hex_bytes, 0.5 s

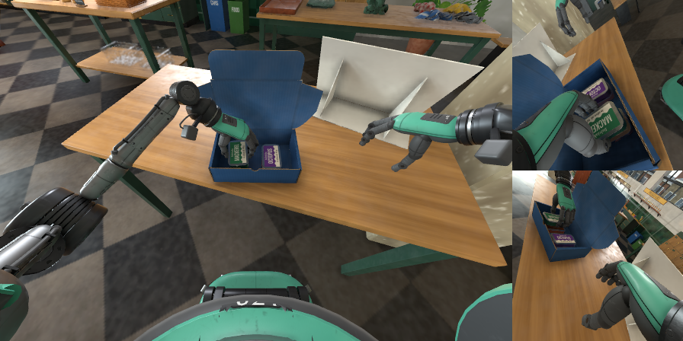R 303 313 276, -8 99 11, -57 -13 81, 76, tips 15 1 124, 21 92 125, 4 93 126, -13 92 121, -27 94 107. L -54 402 351, 0 100 0, -100 0 -7, 54, tips 15 -11 125, 21 -79 125, 4 -79 125, -13 -79 122, -28 -78 109. Base. Head 0 46. Camera 1264, 0 81 58, 100 0 0

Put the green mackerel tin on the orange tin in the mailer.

8008008008008008003448008008008008008008008008008008008008008008008038028CA800800800977800800800800800800800800800800800800800800800800800800800800
